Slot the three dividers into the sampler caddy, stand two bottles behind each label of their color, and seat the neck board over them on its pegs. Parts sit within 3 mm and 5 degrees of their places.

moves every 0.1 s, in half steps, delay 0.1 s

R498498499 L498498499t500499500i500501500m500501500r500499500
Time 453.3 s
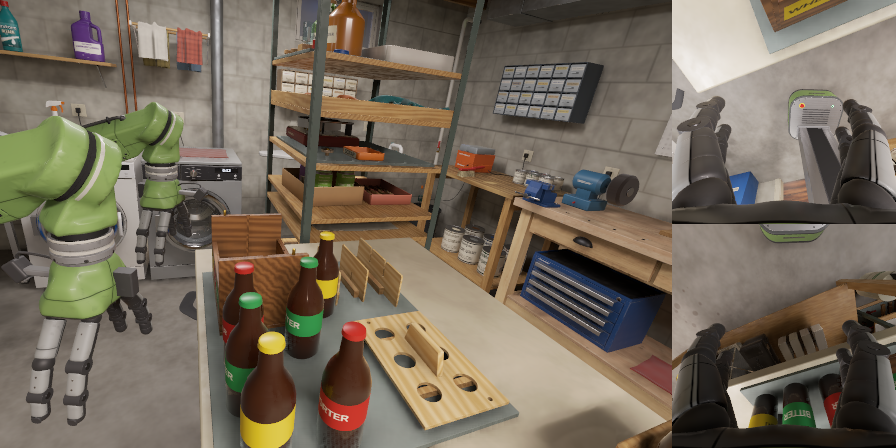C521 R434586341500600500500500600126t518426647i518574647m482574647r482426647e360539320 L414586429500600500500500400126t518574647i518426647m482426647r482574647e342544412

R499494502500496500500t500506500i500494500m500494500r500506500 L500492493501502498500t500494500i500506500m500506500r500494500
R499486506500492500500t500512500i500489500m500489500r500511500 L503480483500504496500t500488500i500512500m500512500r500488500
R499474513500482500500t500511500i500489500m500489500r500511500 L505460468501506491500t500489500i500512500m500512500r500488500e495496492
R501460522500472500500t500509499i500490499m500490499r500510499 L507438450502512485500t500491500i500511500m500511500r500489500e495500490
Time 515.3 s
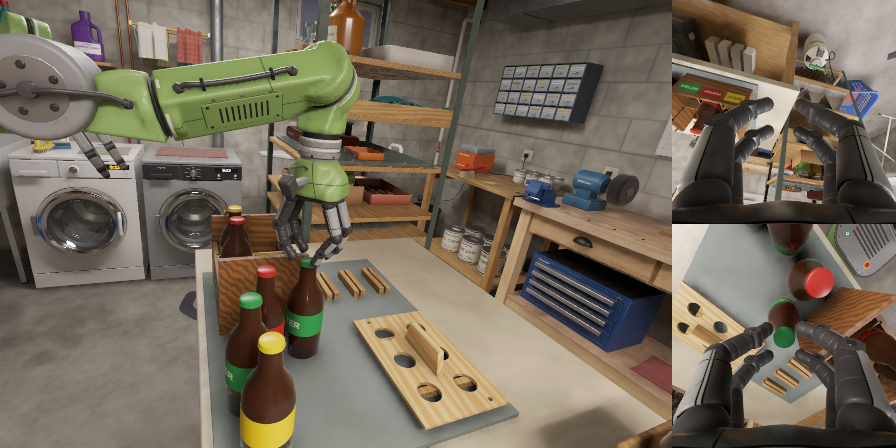C521 R495560377500600500409500541021t518483647i518520646m482520646r482480646e424507350 L384548438541590516446510583023t519520646i518480647m482480646r482520646e300539410

R498520499t500505500i500496500m500496500r500504500
R497514498t500505500i500496500m500496500r500504500
R498506499t500505500i500496500m500496500r500504500
R498502499t500505500i500496500m500496500r500504500
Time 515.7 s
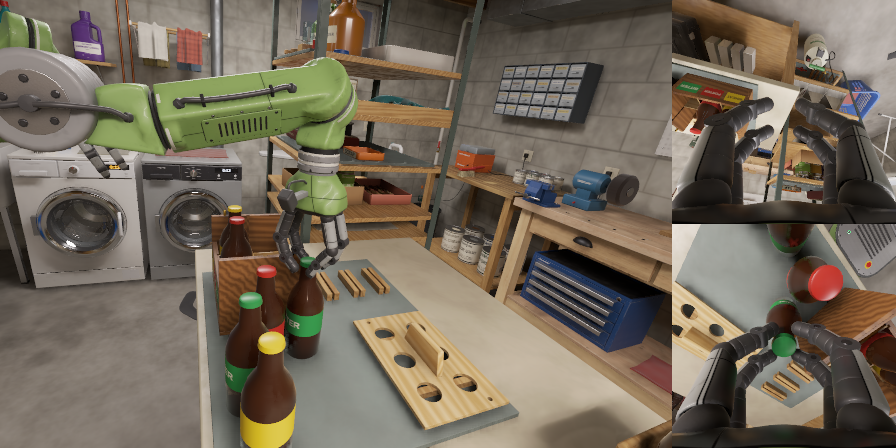C521 R495563376500600500409500541012t518488647i518516646m482516646r482484646e423509350 L384548438541590516445510583023t519520646i518480647m482480646r482520646e300539410

Rt500505500i500496500m500496500r500504500
Rt501500500i500496500m500496500r500504500
Rt500499500i500496500m500496500r500504500
Ri500496500m500496500r500504500
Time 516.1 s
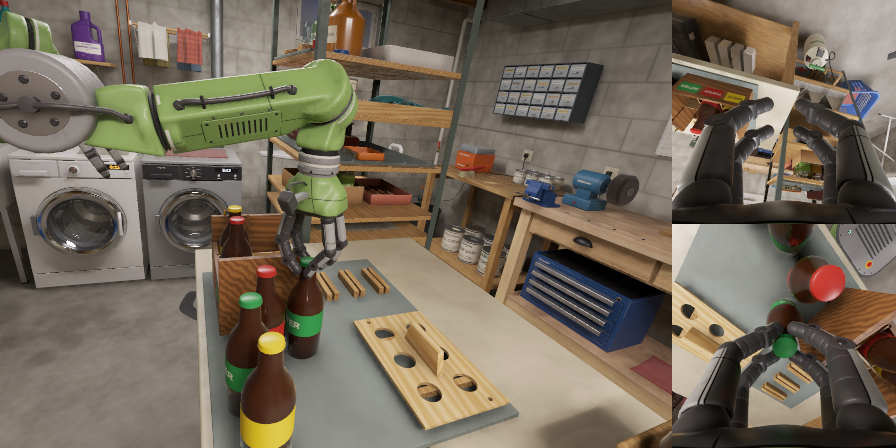C521 R496564376500600500409500541004t519491647i518511646m482511646r482489646e423509350 L384548438541590516445510583023t519520646i518480647m482480646r482520646e300539410

Ri500496500m500496500r500504500
R496496500i500495500m500495500r500504500
R497482498501500498500i500495500m500495500r500504500
R498462499500500496500t500504498i500495498m500495498r500505498
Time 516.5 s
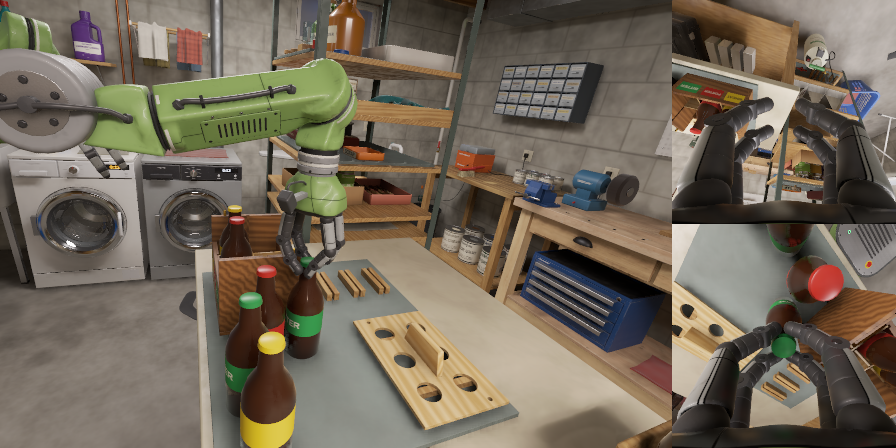C521 R495563377500600500409500541002t518490647i518508647m482508647r482491647e423509350 L384548438541590516445510583023t519520646i518480647m482480646r482520646e300539410

R497428498502500492500t500511495i500487493m500486493r500514493
R489396498503500490500t500517492i500479488m500479488r500522488
R480382495502500497500t500517492i500478487m500477487r500523487
R473382495499500502500
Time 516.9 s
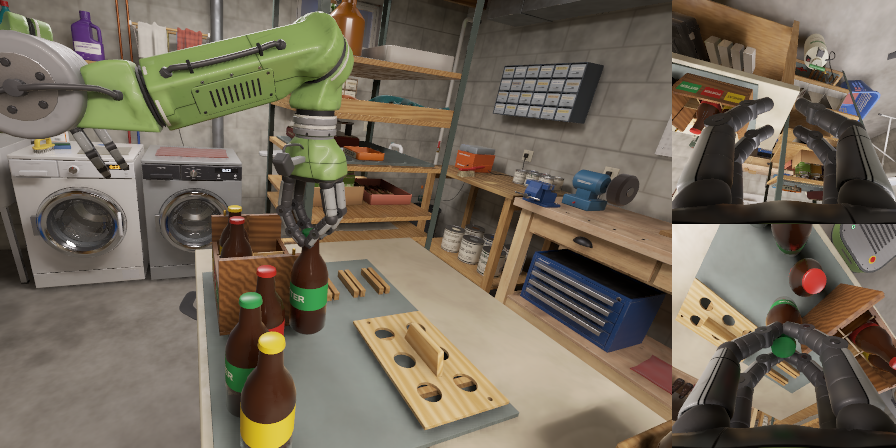C521 R495548376505600502409504541000t519494646i518505646m482505646r482494646e421506349 L384548438541590516445510583023t519520646i518480647m482480646r482520646e299539410

R471388501497500505500m500479488
R470396510499500506500i500479488
R468414523e494444513
R462434536e489466519
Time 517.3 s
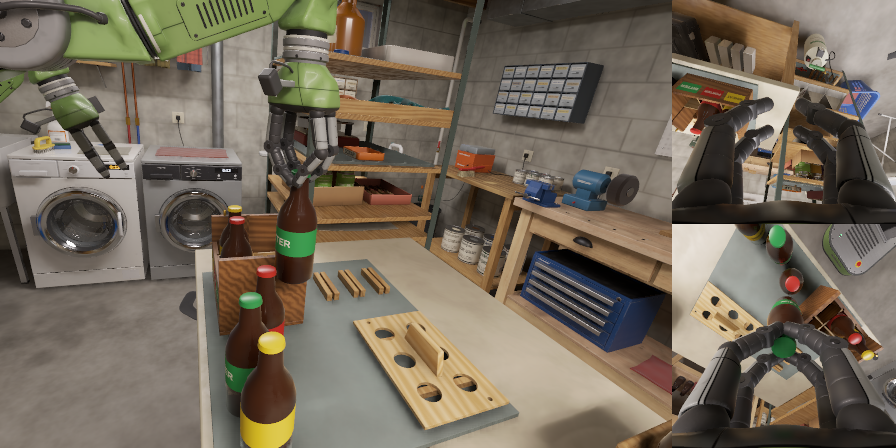C521 R489526377502600501409502541000t519494646i518505646m482505646r482494646e419490349 L384548438541590516445510583023t519520646i518480647m482480646r482520646e300539410

R451456557500500500500e478480529
R441470574501500498500e469490532
R437490577502500497500e467504531
R438502568
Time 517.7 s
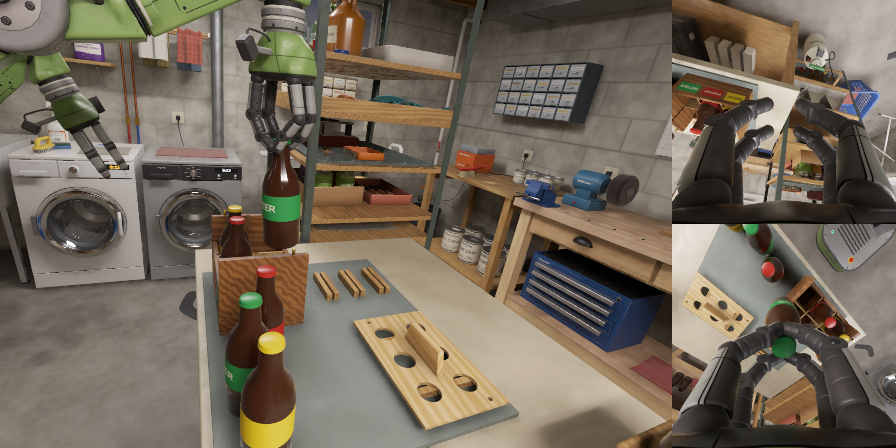C521 R479519390504600502409503541000t519494645i518505646m482505646r482494646e415486355 L384548438541590516445510583023t519520646i518480647m482480646r482520646e299539410

R445518544503500499500
R455528517502500501500
R464548490500500504500
R471560475499500506500
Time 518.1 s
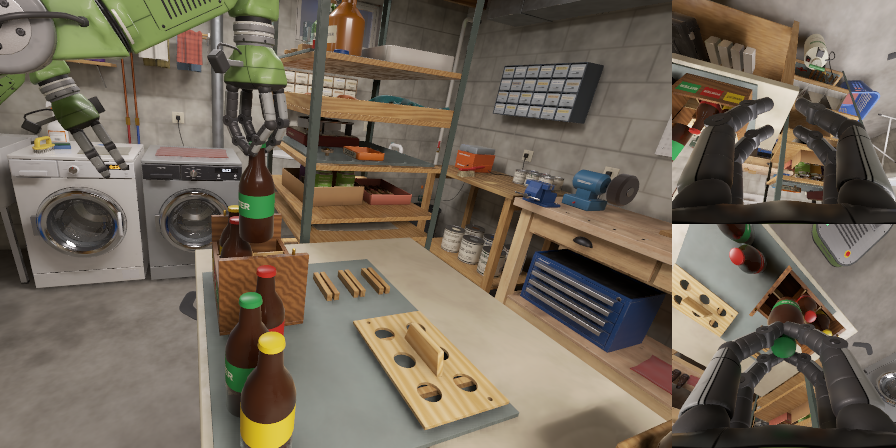C521 R468524399505600503409503541000t519494645i518505646m482505646r482494646e407492358 L384548439541590516445510583023t519520646i518480647m482480646r482520646e300539410

R478562478497500505500
R488554488497500505500
R493536496497500505500e501518498
R497520498e501506498
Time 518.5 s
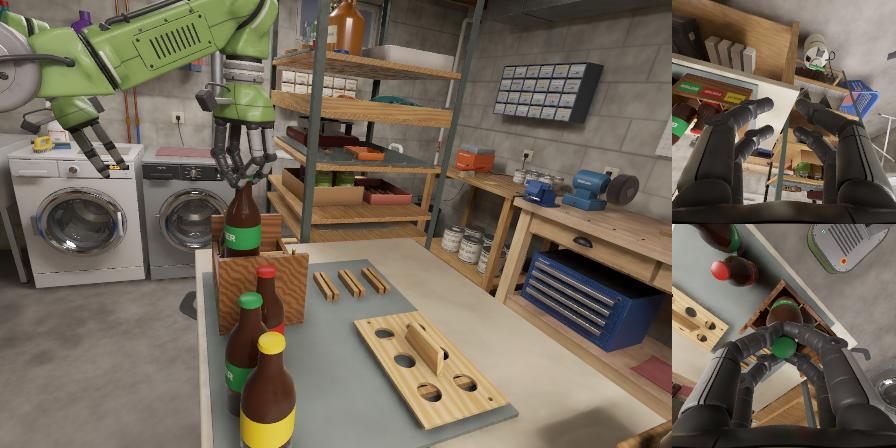C521 R464538395500600501409500541000t519494645i518505646m482505646r482494646e404503355 L384548438541590516445510583023t519520646i518480647m482480646r482520646e300539410

R498506499
hold
R497494498
hold
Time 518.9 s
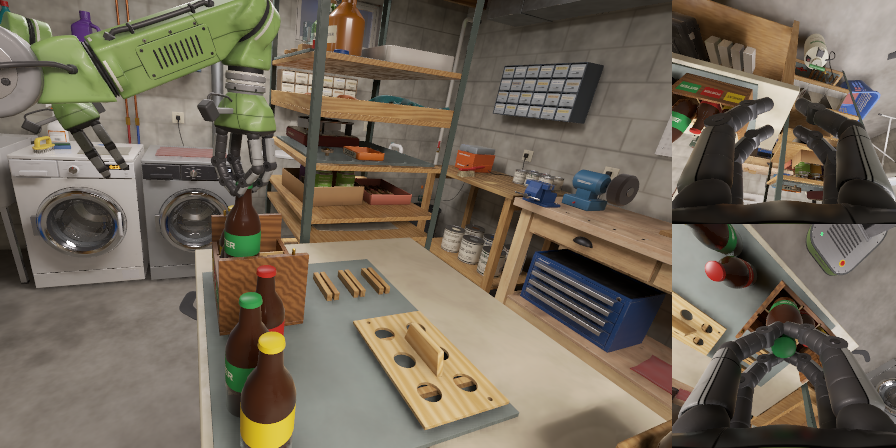C521 R465540395500600500409500541000t519494645i518505646m482505646r482494646e404503355 L384548439541590516445510583023t519520646i518480647m482480646r482520646e300539410

hold
R499498495
R500498493
R500498493
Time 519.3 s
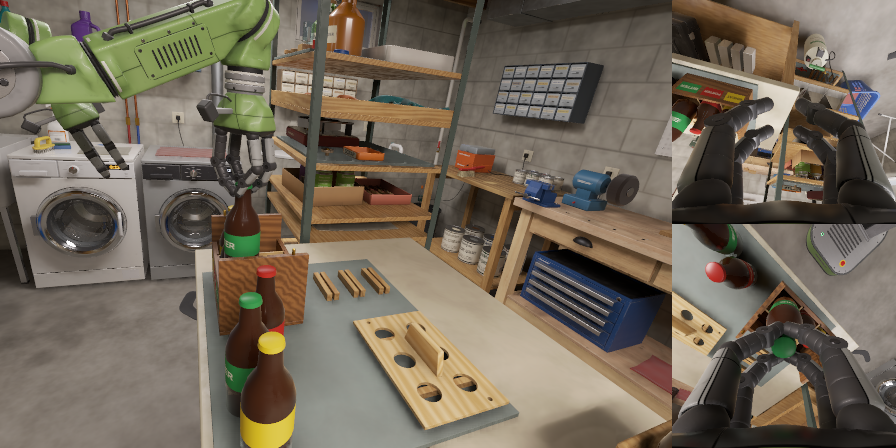C521 R465540395500600500409500541000t519494645i518505646m482505646r482494646e403503355 L384548438541590516445510583023t519520646i518480647m482480646r482520646e300539410

R500498493
R499502495
R498508496
R497512498
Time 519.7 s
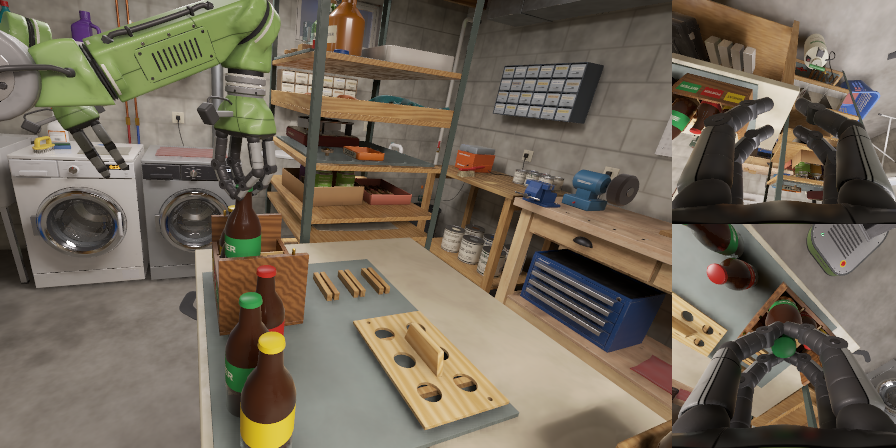C521 R465541394500600500409500541000t519494645i518505646m482505646r482494646e404504355 L384548438541590516445510583023t519520646i518480647m482480646r482520646e300539410

R497518498e497508498
R497532498e495514497
R497546498e496526495
R498554499
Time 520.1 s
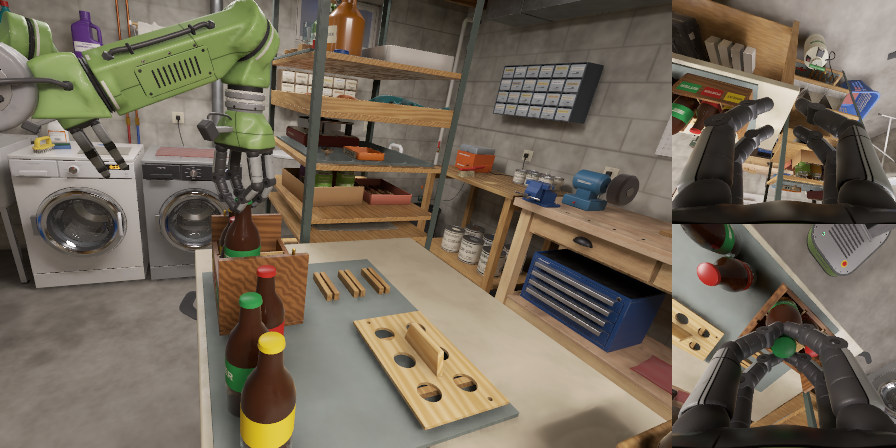C521 R465549394500600500409500541000t519494645i518505646m482505646r482494646e402509354 L384548438541590516445510583023t519520646i518480647m482480646r482520646e300539410

R498556499
R498542499
R496526500
R497514498
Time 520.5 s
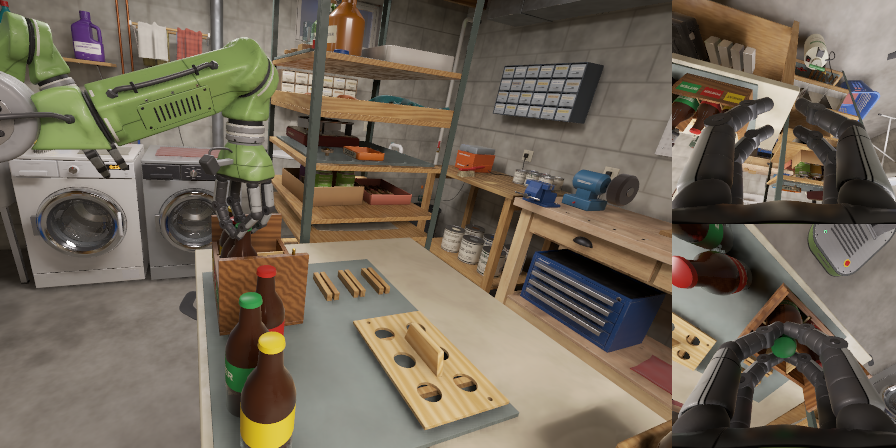C521 R465559394500600500409500541000t519494645i518505646m482505646r482494646e402515354 L384548438541590516445510583023t519520646i518480647m482480646r482520646e300539410

R497510498
R497506498
R498502499
R498500499
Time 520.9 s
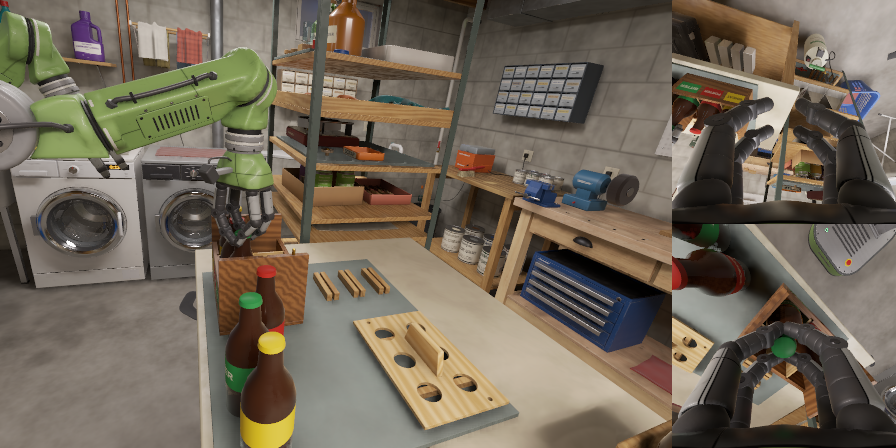C521 R465562394500600500409500541000t519494645i518505646m482505646r482494646e402517353 L384548438541590516445510583023t519520646i518480647m482480646r482520646e300539410

hold
hold
R498500499t499511494i500482490m500483490r500518490
Rt499499498i500497496m500497496r500504496
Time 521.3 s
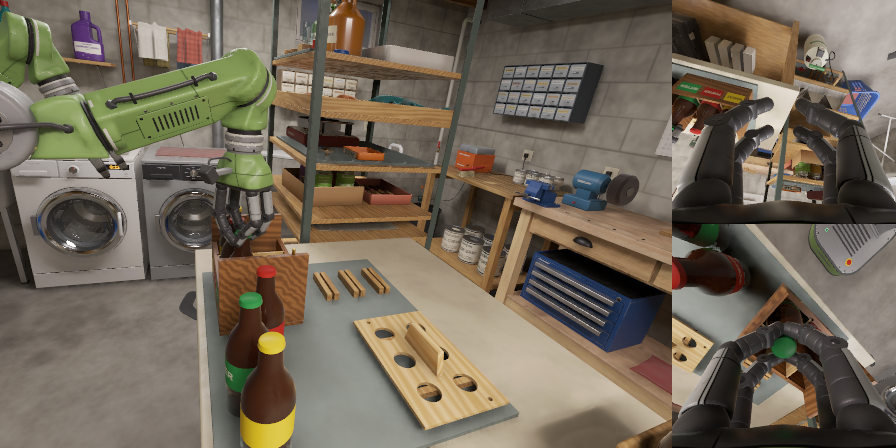C521 R465562394500600500409500541000t519495645i518505646m482505646r482494646e402518353 L384548438541590516445510583023t519520646i518480647m482480646r482520646e300539410

R498498496t499486500i500513500m500513500r500487500
R498494496t500482501i500519501m500519501r500481501
R498480499t500483502i500520502m500519502r500482502
R498464499t500492501i500515501m500515501r500490501
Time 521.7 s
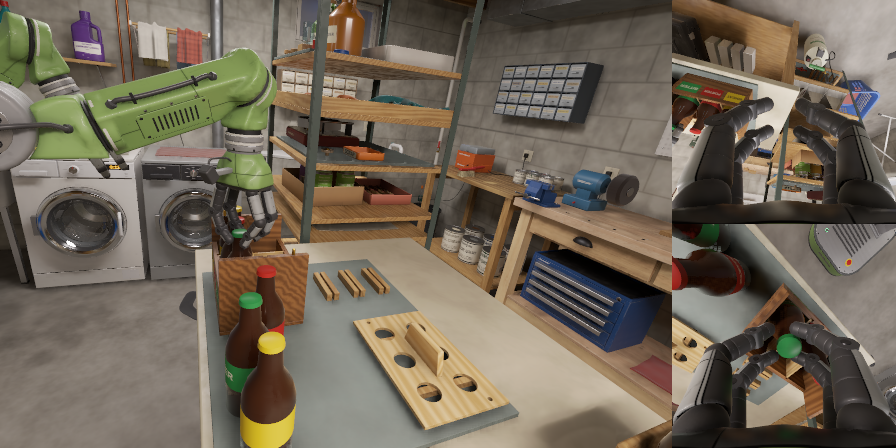C521 R465561394500600500409500541022t518480646i518518646m482518646r482482646e402518353 L384548438541590516445510583023t519520646i518480647m482480646r482520646e300539411

R499444495i500505501m500505501
R500430488i500500501m500500501
R507434476i500498500m500498500
R513454459500498500500
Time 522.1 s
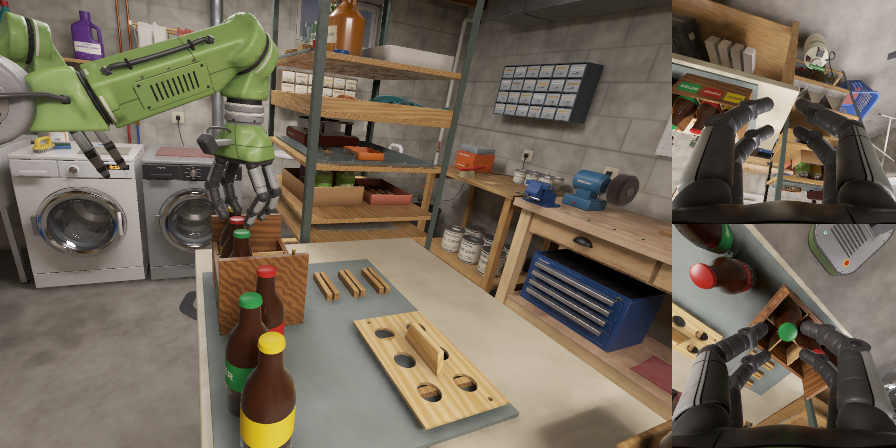C521 R465549392500600501409500541035t518475646i518526647m482526647r482476646e402510353 L384548438541590516445510583023t519520646i518480647m482480646r482520646e300539410

R521474434
R528490412
R532500400
R533508399
